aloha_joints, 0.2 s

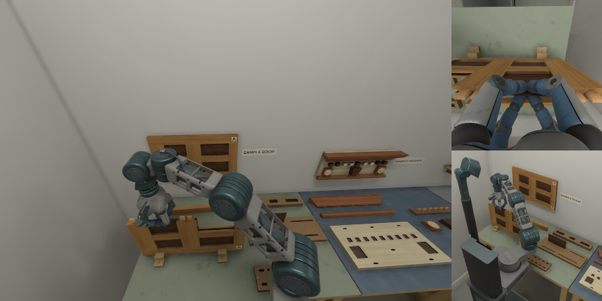R joints 17 -80 40 50 -29 92 47, 399 383 251, 0 -3 -100, 71 71 -2, 7, tips 0 -12 155, 12 0 156, 0 14 156, -14 0 157. Torso joints 586. Base. Camera 30 158 781, 85 -5 -52, -5 -100 0
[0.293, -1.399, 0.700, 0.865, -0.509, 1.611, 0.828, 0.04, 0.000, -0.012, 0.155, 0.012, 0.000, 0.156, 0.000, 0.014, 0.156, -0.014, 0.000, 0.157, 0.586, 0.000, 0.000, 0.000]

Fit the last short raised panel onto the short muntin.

[0.298, -1.402, 0.696, 0.871, -0.510, 1.602, 0.827, 0.14, 0.000, -0.031, 0.156, 0.030, 0.000, 0.157, 0.000, 0.030, 0.156, -0.031, 0.000, 0.157, 0.585, 0.000, 0.000, 0.000]
